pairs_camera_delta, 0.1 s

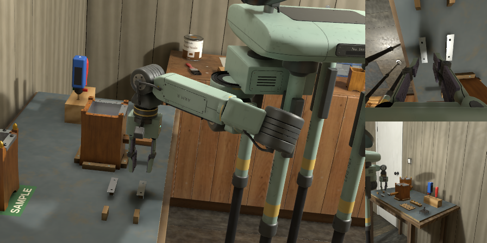R -112 116 1510, -10 91 39, -98 -15 9, 33. Base. Camera 816, 10 -91 -39

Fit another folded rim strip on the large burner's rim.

position x=+4 y=+23 z=-1 rotation rx=+0.6 ry=-5.0 rz=-2.2 | base forward=+0 left=+0 turn_left=+0.0
